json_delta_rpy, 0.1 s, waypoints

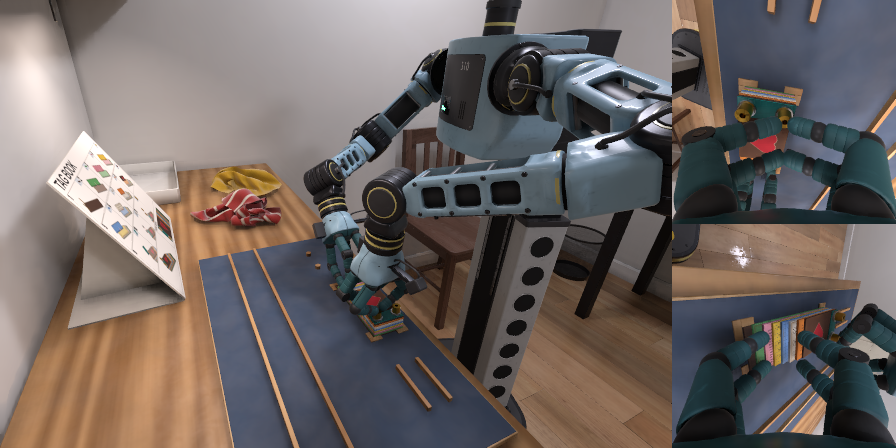R 364 218 44, -24 65 -72, -25 67 70, 28, tips 18 -23 131, 19 22 131, -19 22 131, -19 -23 131. L 347 324 48, 6 -10 -99, 87 50 0, 4, tips 19 10 108, 19 -10 108, -19 -6 107, -19 6 107. Base. Camera 454 801 440, -8 -90 -43, -100 8 2

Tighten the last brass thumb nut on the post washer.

{"right": {"position": {"x": -1.6, "y": 1.7, "z": -3.2}, "rotation": {"roll": 1.0, "pitch": 0.4, "yaw": 0.1}, "grip": 0.28, "thumb": {"thumb_x": -0.4, "thumb_y": -3.0, "thumb_z": 0.8}, "index": {"index_x": 0.0, "index_y": -0.1, "index_z": 0.0}, "middle": {"middle_x": 0.0, "middle_y": -0.1, "middle_z": 0.0}, "ring": {"ring_x": 0.0, "ring_y": -2.6, "ring_z": 0.3}}, "left": {"position": {"x": -15.2, "y": -2.4, "z": -1.9}, "rotation": {"roll": -0.4, "pitch": -0.2, "yaw": -47.4}, "grip": 0.01, "thumb": {"thumb_x": 0.0, "thumb_y": -6.1, "thumb_z": -3.0}, "index": {"index_x": 0.0, "index_y": 8.0, "index_z": -5.0}, "middle": {"middle_x": 0.0, "middle_y": 5.0, "middle_z": -4.0}, "ring": {"ring_x": 0.0, "ring_y": -5.2, "ring_z": -4.0}}, "base": {"forward": 0.1, "left": -0.2, "turn_left": -0.1}}
